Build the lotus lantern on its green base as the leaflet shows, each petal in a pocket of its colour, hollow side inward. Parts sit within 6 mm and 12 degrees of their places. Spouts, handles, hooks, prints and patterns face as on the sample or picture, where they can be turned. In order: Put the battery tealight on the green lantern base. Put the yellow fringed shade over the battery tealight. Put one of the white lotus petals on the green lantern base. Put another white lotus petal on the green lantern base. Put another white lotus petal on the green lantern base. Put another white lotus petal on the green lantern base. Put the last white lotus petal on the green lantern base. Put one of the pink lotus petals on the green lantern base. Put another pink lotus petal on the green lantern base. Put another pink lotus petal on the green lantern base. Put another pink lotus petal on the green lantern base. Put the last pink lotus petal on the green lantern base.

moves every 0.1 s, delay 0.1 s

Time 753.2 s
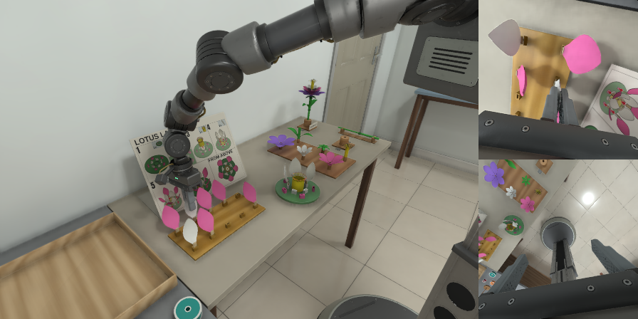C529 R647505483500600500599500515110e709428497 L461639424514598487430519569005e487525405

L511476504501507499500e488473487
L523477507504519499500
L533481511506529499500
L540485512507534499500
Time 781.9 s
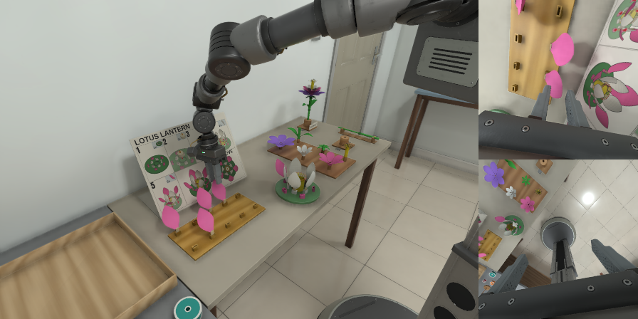C529 R647505483500600500599500515110e709428497 L478635453514598486430520568026e493525424

hold
L500499500501500500474
hold
hold
hold
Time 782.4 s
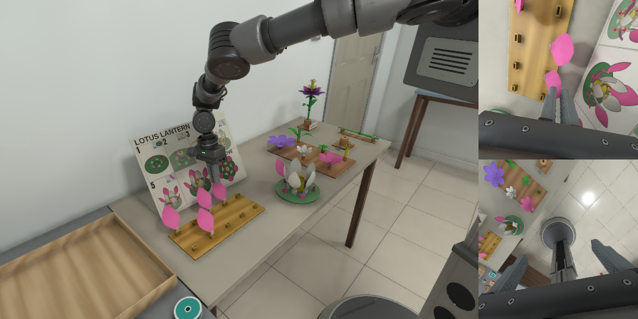C529 R647505483500600500599500515110e709428497 L478634453514598487430520568002e493524423

hold
hold
L500498500
L500493500
L500486500
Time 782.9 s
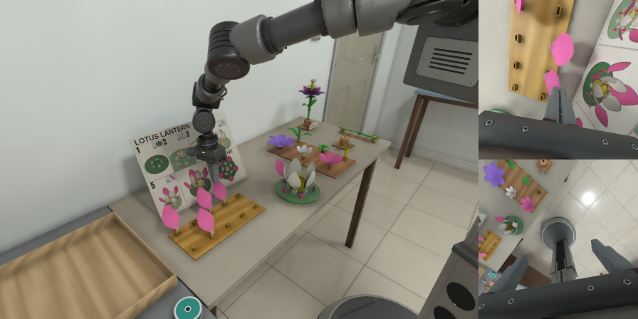C529 R647505484500600500599500515110e709428497 L478633453514598486430520568001e492523422

L501479500e490481495
L505473501500501500500
L511467504500504500500
L521465509500508500500
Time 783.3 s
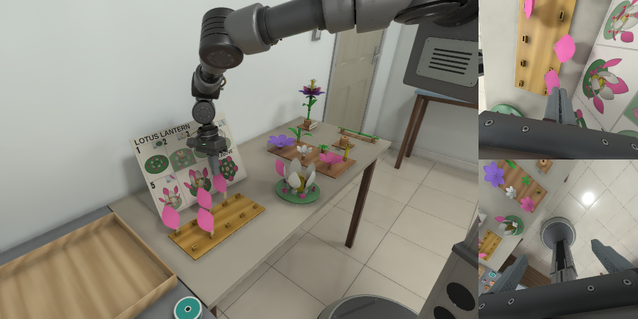C529 R647505483500600500599500515110e709428497 L480623453514598486431519570001e488515419

L532466515501513500500
L541472519501517500500
L547478522501519500500
L551483523501519500500
